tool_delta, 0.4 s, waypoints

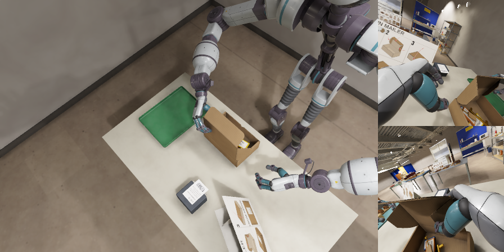R -7 1321 693, 57 56 -60, -71 -2 -70, 32, tips 23 33 152, 30 84 153, 6 86 153. L 230 1315 430, -51 57 64, 79 1 62, 47, tips 22 -24 154, 30 -91 155, 6 -91 154. Base. Camera 2291, -9 88 47, 100 10 0

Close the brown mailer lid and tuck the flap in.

R499500498500500500501t499498501i500499501m500497500 L499500498500500500501t500500500i500500500m500500500 B500500500
